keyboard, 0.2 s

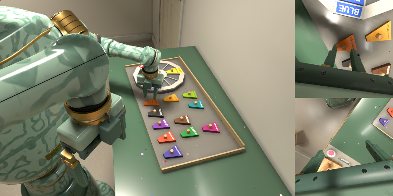R -92 372 247, 0 100 0, 51 0 86, 110. L 4 686 776, 0 100 1, 96 0 -29, 34. Base. Camera 749, -1 67 74, 100 1 0

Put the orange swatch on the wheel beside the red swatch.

L> f1 s1
